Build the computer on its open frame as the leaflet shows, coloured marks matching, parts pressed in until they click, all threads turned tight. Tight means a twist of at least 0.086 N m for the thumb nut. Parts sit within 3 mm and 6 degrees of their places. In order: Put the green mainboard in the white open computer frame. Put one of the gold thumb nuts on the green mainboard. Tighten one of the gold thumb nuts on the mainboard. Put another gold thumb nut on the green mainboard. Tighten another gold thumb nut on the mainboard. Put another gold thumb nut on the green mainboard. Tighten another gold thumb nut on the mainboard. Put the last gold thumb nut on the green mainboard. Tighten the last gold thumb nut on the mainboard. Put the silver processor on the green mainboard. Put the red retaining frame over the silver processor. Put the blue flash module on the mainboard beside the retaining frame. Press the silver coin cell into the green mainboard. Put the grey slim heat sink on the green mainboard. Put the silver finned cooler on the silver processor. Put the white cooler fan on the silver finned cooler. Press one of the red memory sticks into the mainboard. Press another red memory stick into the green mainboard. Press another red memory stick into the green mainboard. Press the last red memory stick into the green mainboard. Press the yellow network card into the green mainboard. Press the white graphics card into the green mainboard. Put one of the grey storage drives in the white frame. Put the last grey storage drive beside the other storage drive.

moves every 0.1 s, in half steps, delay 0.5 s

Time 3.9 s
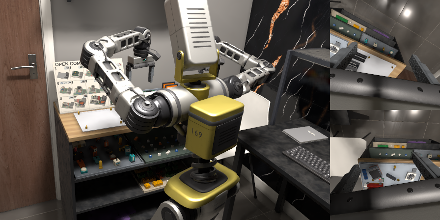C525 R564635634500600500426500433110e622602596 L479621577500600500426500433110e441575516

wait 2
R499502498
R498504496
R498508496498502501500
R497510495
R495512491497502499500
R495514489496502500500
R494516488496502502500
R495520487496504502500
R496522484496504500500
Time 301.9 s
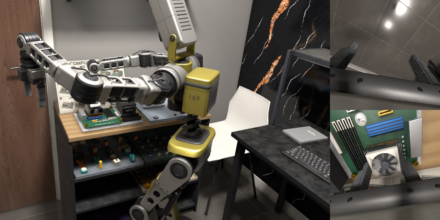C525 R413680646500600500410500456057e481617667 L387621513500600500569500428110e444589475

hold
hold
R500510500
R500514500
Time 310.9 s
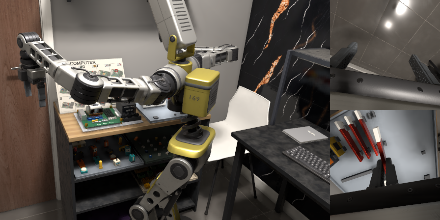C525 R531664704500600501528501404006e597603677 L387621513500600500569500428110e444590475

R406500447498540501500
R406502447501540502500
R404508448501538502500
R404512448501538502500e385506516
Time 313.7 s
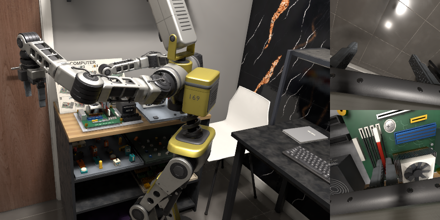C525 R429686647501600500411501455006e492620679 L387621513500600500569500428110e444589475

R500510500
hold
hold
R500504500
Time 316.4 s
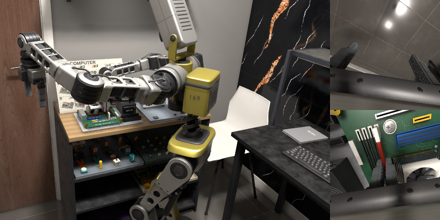C525 R429689647499600500410499456006e492623679 L388621513500600500569500428110e444589475

hold
R503494501
hold
hold
R503494501500500500510
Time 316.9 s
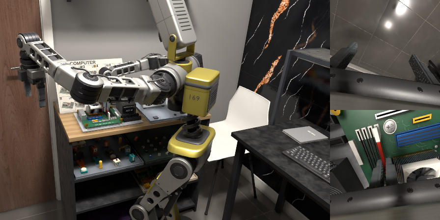C525 R429689647500600500410500455006e493623679 L387621513500600500569500428110e444590475

R503494501500500500507
R500496500
hold
R500488500
R503462501
R510444506500496500500e508468516
R520442512500490500500e516464523
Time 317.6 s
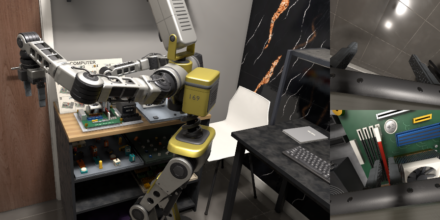C525 R429689647500600500410500455016e493623679 L387621513500600500569500428110e444589475

R540454525500484500500
R560466539500476500500
R577478550499470498500
R586484555499466498500
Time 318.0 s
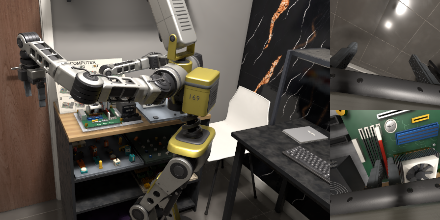C525 R429687647500600500410500455013e493621680 L387621513500600500569500428110e444589475

R589486556500464500500
R589486556502462499500
R589486556501462497500
R588488558499464498500
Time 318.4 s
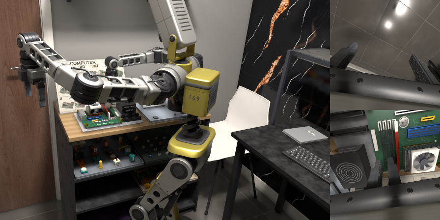C525 R438674652499600500417499445013e501615688 L387621513500600500569500428110e444590475

R590490557499464498503
R589490556499464498500
R589492556500464500500
R590498557502464499500
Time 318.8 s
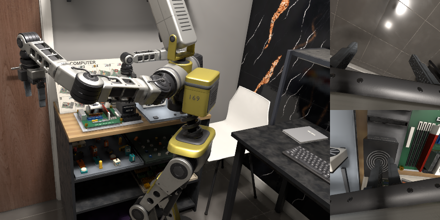C525 R455671663499600500432499427013e522613698 L387621513500600500569500428110e444590475

R590500557501464497500
R588500558499464498500
R590500557500464500503
R590500557500462500500
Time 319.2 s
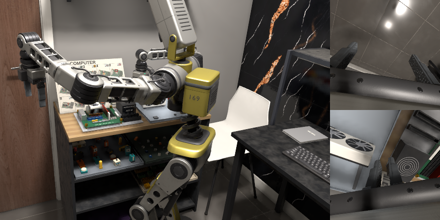C525 R477668677499600499458499409016e545610701 L387621513500600500569500428110e444590475

R589504556502462499500e577490458
R587512557502464499500e568496457
R585522556500464500500
R583538552499466498500
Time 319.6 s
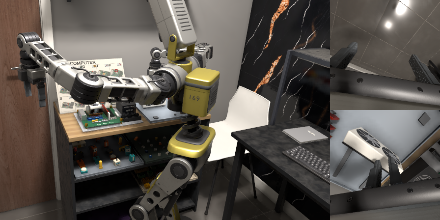C525 R494668689500600500481500402016e568607696 L387621513500600500569500428110e444590475

R576548549501468497500
R573552546502470499500
R563548540500474500500
R547536530500480500500
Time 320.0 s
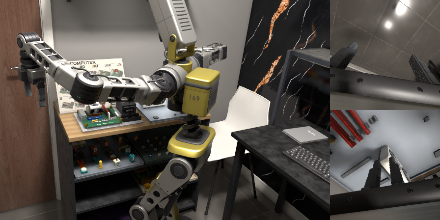C525 R516669703499600500512500401019e586604687 L387621513500600500569500428110e444590475

R527522518502488499500
R513510507
hold
hold
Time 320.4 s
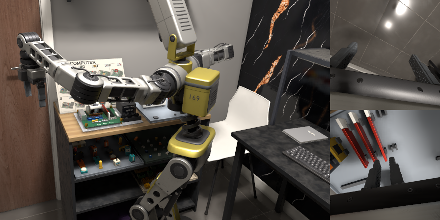C525 R533679714500600500536500407019e593602681 L387621513500600500569500428110e444590475

hold
hold
R497520499
R497540499499500503500
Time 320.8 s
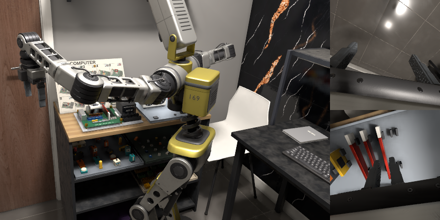C525 R540684719500600500545500411019e594601680 L387621513500600500569500428110e444590475

R498542501e491510509
R500534500
R499520498
hold
hold
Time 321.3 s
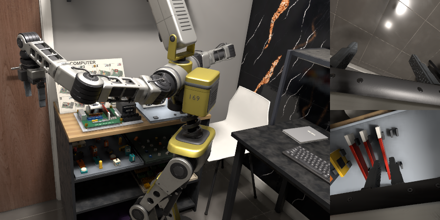C525 R540686719500600500545500411019e593601680 L387621513500600500569500428110e444590475

hold
R501500502500500500481
hold
R500500500
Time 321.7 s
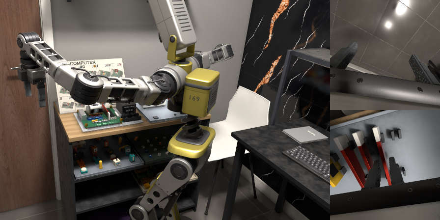C525 R540693719499600499545500411019e591603682 L387621513500600500569500428110e444590475

hold
R500492500
R500478500
R500470500
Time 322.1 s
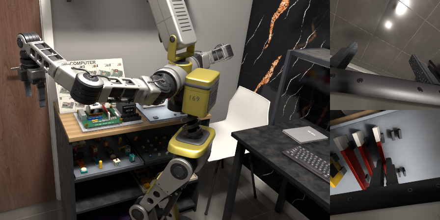C525 R540693719499600500545500411006e591603682 L387621513500600500569500428110e444590475

R499472498
R500480500
hold
hold
hold
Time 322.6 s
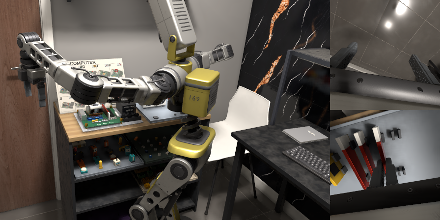C525 R540691719499600500545500411006e592602682 L387621513500600500569500428110e444590475

hold
R491474496502502499500
R483448489500506500500
R472430481500512500500e511500490
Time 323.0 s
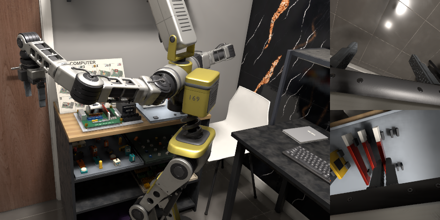C525 R540687719499600500545500411006e593602680 L387621513500600500569500428110e444590475

R460420473500518500500e500508500
R447424466499522498500
R440436461499526498500
R430458455500530500500
R420476449498534501500
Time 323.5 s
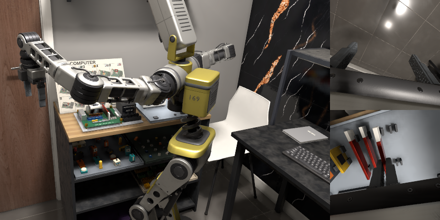C525 R538681717499600500543500410006e594601679 L387621513500600500569500428110e444590475

R416492446498536501500
R415498447500536500500
R414500445500536500500
R415500444498536501500
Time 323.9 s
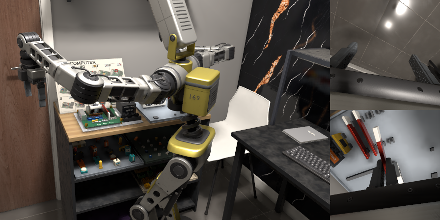C525 R529667711500600500530500405006e593602681 L387621513500600500569500428110e444589475

R415500444500538500500
R414500445500538500500
R415502447500536500500
R415504447501536502500
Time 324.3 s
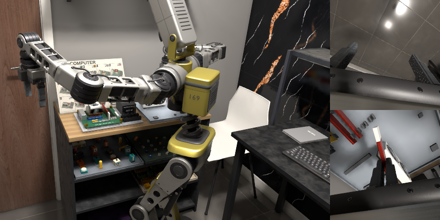C525 R509662699500600501502501400006e581603690 L387621513500600500569500428110e444589475

R416510446501538502500e400508511
R415516444498538501500e400512502
R414518445498536501500e398516494
R415522444500536500500e402514487
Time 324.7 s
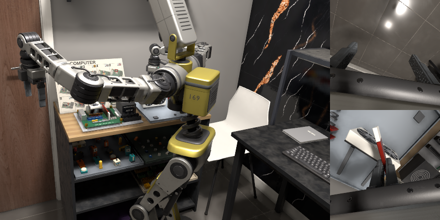C525 R490662686501600500474501404006e561607698 L387621513500600500569500428110e444589475

R416522446501536502500
R415522447501536502500
R416528446500536500500
R419534447498536501500
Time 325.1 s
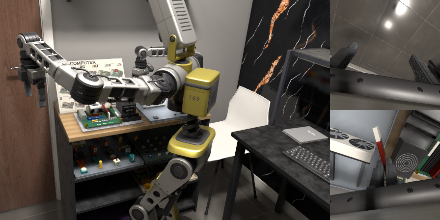C525 R472664674501600500448501415006e538610701 L387621513500600500569500428110e444590475

R427544454499532503500
R441550463501526502500
R460550475501516502500
R479544486498508501500
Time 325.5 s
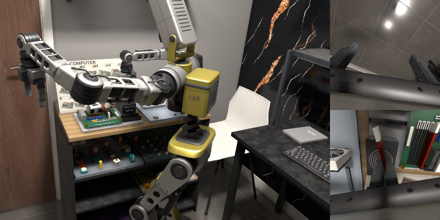C525 R455668663501600500429501430006e516614696 L387621513500600500569500428110e444590475

R494528496
hold
hold
hold
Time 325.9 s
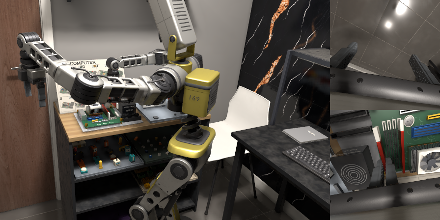C525 R437678651501600500412501452006e500619686 L387621513500600500569500428110e444590475

R498508501503502501500
R498514501504502503500
R499514498
R500510500
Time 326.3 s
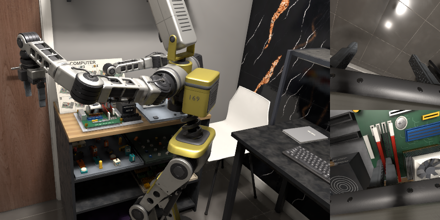C525 R434684650501600499411500455006e497622684 L387621513500600500569500428110e444590475

R500510500
R500510500
R500508500
R500508500
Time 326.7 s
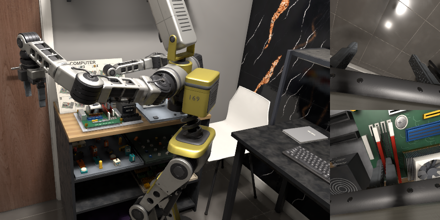C525 R434686650500600501410500456006e497623683 L387621513500600500569500428110e444590475

R500506500
hold
hold
R500508500
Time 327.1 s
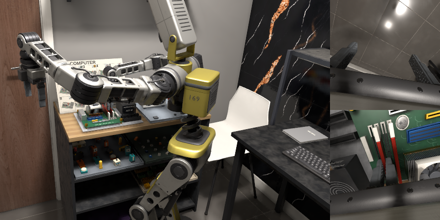C525 R434689650500600501410500456006e497624683 L387621513500600500569500428110e444590475

R500512500e496498497
R500516500
R500522500
R500524500
R500526500
hold
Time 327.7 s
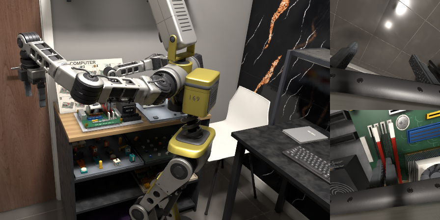C525 R434689650499600501410500456006e497625683 L387621513500600500569500428110e444590475

hold
R500518500
R500512500
R500506500
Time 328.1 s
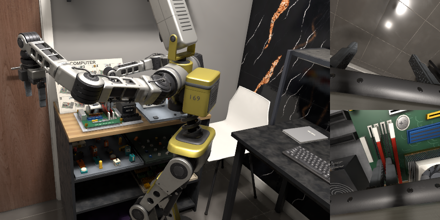C525 R434689649499600501410500455006e497624683 L388621513500600500569500428110e444590475

R500500500
R500496500
hold
R500494500
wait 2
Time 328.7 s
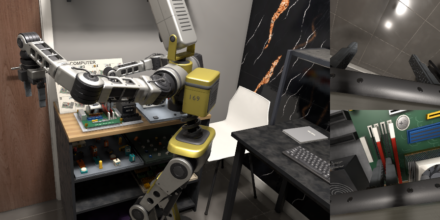C525 R434689649499600501410500455006e497624683 L387621513500600500569500428110e444590475

R500494500500500500510
R500494500500500500507
hold
R500502500
R504488503
R507464505500496500500
